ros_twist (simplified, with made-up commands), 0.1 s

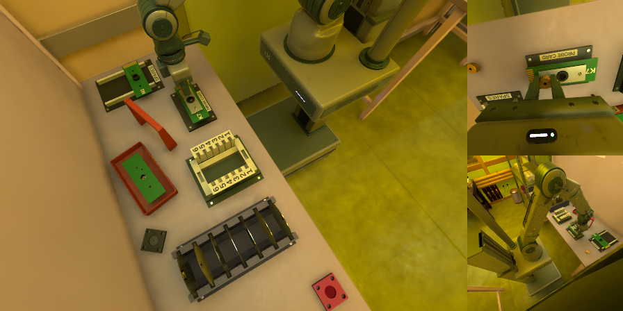R 486 -34 908, -1 0 -100, 6 100 0, 22. Base. Camera 546 428 1440, -15 -35 -93, -88 47 -4

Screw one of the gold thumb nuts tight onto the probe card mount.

twist: {linear: {x: -0.001, y: -0.006, z: -0.001}, angular: {x: 0.01, y: -0.03, z: -2.03}}
gripper: {position: 0.000}
cmd_vel: {linear: {x: 0.000, y: 0.000}, angular: {z: 0.00}}
